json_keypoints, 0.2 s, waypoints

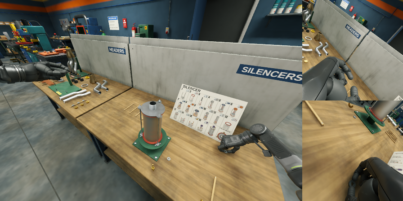R 426 -500 -4, 1 -1 -100, 28 96 0, 5, tips 18 32 106, 19 60 108, 6 44 68, -10 40 60, -21 39 54. L 591 311 470, 32 -88 -34, -94 -34 0, 7, tips 18 -31 107, 18 -63 108, 7 -44 74, -10 -40 66, -22 -39 59. Base. Head -5 31. Camera 107 -8 628, 82 -7 -56, -9 -100 0
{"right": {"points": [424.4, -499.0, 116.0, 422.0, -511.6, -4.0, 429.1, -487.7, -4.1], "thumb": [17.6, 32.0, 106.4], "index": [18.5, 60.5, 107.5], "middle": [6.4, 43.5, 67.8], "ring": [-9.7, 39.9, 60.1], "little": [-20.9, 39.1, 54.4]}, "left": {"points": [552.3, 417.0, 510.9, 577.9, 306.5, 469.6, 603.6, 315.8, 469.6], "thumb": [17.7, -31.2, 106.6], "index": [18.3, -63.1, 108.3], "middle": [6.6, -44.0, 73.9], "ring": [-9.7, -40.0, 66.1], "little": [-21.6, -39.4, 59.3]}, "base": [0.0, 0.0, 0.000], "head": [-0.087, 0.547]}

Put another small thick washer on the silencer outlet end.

{"right": {"points": [424.2, -498.5, 116.3, 422.5, -508.7, -3.6, 428.1, -489.6, -3.7], "thumb": [18.0, 34.5, 104.7], "index": [19.2, 56.0, 105.7], "middle": [6.4, 43.5, 65.2], "ring": [-9.8, 40.5, 58.9], "little": [-20.7, 39.6, 53.4]}, "left": {"points": [552.4, 417.0, 510.8, 577.9, 306.4, 469.7, 603.7, 315.7, 469.6], "thumb": [17.5, -30.7, 106.8], "index": [19.0, -63.5, 108.5], "middle": [6.6, -44.0, 74.0], "ring": [-9.7, -40.0, 65.6], "little": [-21.4, -39.5, 59.3]}, "base": [-0.2, 0.1, 0.000], "head": [-0.086, 0.547]}
